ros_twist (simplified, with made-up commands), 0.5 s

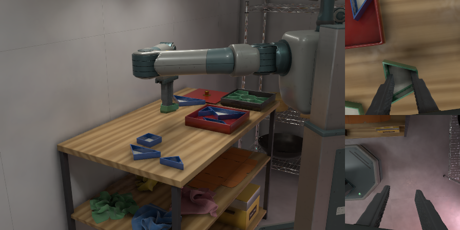R 421 -318 228, 0 0 -100, 55 -84 0, 52. L 431 526 99, -1 1 -100, -72 69 1, 35. Base. Camera -1235 878 637, 92 -21 -33, -22 -97 -1

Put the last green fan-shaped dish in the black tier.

right_twist: {linear: {x: 0.000, y: -0.001, z: 0.000}, angular: {x: 0.00, y: 0.00, z: 0.00}}
right_gripper: {position: 0.052}
left_twist: {linear: {x: 0.127, y: -0.255, z: 0.000}, angular: {x: 0.00, y: 0.00, z: 0.00}}
left_gripper: {position: 0.043}
cmd_vel: {linear: {x: 0.000, y: 0.000}, angular: {z: 0.000}}
